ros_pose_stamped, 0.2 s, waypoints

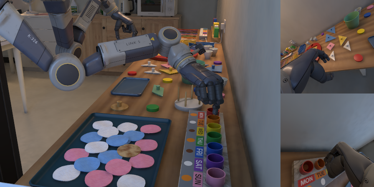R 665 -64 66, 23 -19 -96, 73 -61 30, 0, tips 21 44 80, 17 48 125, 6 44 75, -10 40 66, -22 39 60. L 261 553 142, 0 0 -100, -94 -34 0, 45, tips 16 -17 124, 24 -77 126, 6 -77 125, -10 -41 66, -21 -39 59. Base. Camera 621 -814 384, -19 92 -35, 98 21 -1
right_pose: {position: {x: 0.6648, y: -0.0641, z: 0.0665}, orientation: {x: 0.895, y: 0.419, z: 0.063, w: 0.136}}
right_gripper: {position: 0.0000}
right_thumb: {thumb_x: 0.0210, thumb_y: 0.0440, thumb_z: 0.0802}
right_index: {index_x: 0.0172, index_y: 0.0479, index_z: 0.1245}
right_middle: {middle_x: 0.0058, middle_y: 0.0439, middle_z: 0.0748}
right_ring: {ring_x: -0.0102, ring_y: 0.0402, ring_z: 0.0660}
right_little: {little_x: -0.0223, little_y: 0.0386, little_z: 0.0597}
left_pose: {position: {x: 0.2606, y: 0.5530, z: 0.1417}, orientation: {x: -0.820, y: 0.573, z: -0.001, w: 0.001}}
left_gripper: {position: 0.0447}
left_thumb: {thumb_x: 0.0155, thumb_y: -0.0170, thumb_z: 0.1243}
left_index: {index_x: 0.0240, index_y: -0.0768, index_z: 0.1257}
left_middle: {middle_x: 0.0062, middle_y: -0.0766, middle_z: 0.1252}
left_ring: {ring_x: -0.0098, ring_y: -0.0406, ring_z: 0.0657}
left_little: {little_x: -0.0213, little_y: -0.0390, little_z: 0.0592}
base: {forward: 0.0000, left: 0.0000, turn_left: 0.000}

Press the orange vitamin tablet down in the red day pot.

right_pose: {position: {x: 0.6665, y: -0.0568, z: 0.0487}, orientation: {x: 0.896, y: 0.419, z: 0.064, w: 0.135}}
right_thumb: {thumb_x: 0.0208, thumb_y: 0.0444, thumb_z: 0.0804}
right_index: {index_x: 0.0170, index_y: 0.0476, index_z: 0.1246}
right_middle: {middle_x: 0.0058, middle_y: 0.0436, middle_z: 0.0749}
right_ring: {ring_x: -0.0101, ring_y: 0.0401, ring_z: 0.0665}
right_little: {little_x: -0.0224, little_y: 0.0386, little_z: 0.0597}
left_pose: {position: {x: 0.2605, y: 0.5524, z: 0.1421}, orientation: {x: -0.820, y: 0.573, z: -0.001, w: 0.001}}
left_gripper: {position: 0.0445}
left_thumb: {thumb_x: 0.0156, thumb_y: -0.0173, thumb_z: 0.1243}
left_ring: {ring_x: -0.0099, ring_y: -0.0406, ring_z: 0.0650}
left_little: {little_x: -0.0210, little_y: -0.0389, little_z: 0.0586}
base: {forward: -0.0001, left: 0.0002, turn_left: 0.000}
